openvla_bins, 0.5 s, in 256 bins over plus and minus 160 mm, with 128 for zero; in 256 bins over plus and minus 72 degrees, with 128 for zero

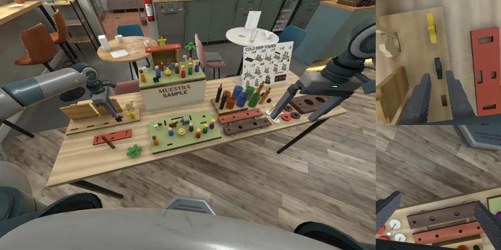R 396 -32 472, 0 60 80, -99 -9 7, 128. L -436 -70 745, 0 60 80, 26 77 -58, 27. Base. Camera 638, 0 -60 -80

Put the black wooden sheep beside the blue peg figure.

128 128 128 128 128 128 255 128 150 156 128 128 127 53 128 128 128
